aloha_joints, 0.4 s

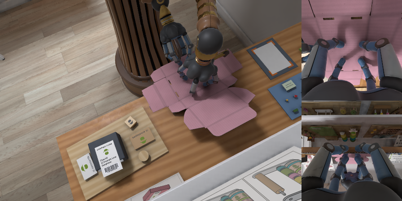R joints -12 -24 -30 94 -71 -43 33, 434 22 808, 83 1 -56, 39 71 59, 36, tips 0 -28 179, 28 0 178, 0 27 179, -28 0 179. L joints -6 10 -22 85 4 -94 -107, 564 21 821, 0 0 -100, 70 71 0, 70, tips 0 44 179, 45 0 178, 0 -45 178, -45 0 178. Torso joints 569. Base. Camera 837 -270 1601, -33 8 -94, 42 91 -7
[-0.103, 0.179, -0.386, 1.481, 0.067, -1.647, -1.863, 0.36, 0.000, 0.044, 0.179, 0.045, 0.000, 0.178, 0.000, -0.045, 0.178, -0.045, 0.000, 0.178, -0.215, -0.421, -0.529, 1.639, -1.232, -0.742, 0.575, 0.18, 0.000, -0.028, 0.179, 0.028, 0.000, 0.178, 0.000, 0.027, 0.179, -0.028, 0.000, 0.179, 0.569, 0.000, 0.000, 0.000]

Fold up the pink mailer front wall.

[-0.103, 0.175, -0.387, 1.475, 0.064, -1.636, -1.863, 0.36, 0.000, 0.045, 0.179, 0.045, 0.000, 0.179, -0.001, -0.045, 0.179, -0.045, -0.001, 0.180, -0.225, -0.440, -0.502, 1.686, -1.180, -0.724, 0.503, 0.18, 0.000, -0.028, 0.179, 0.028, 0.000, 0.178, 0.000, 0.027, 0.179, -0.028, 0.000, 0.179, 0.569, 0.000, 0.000, 0.000]
